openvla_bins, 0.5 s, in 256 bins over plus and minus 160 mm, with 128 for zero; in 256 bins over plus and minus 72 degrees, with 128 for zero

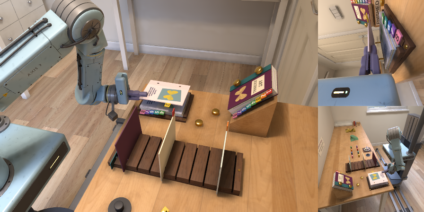R -51 -33 872, 99 6 -14, 3 78 62, 2. Base. Camera 611, -6 -75 -66

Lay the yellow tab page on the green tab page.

129 138 137 124 127 129 0 128 128 128
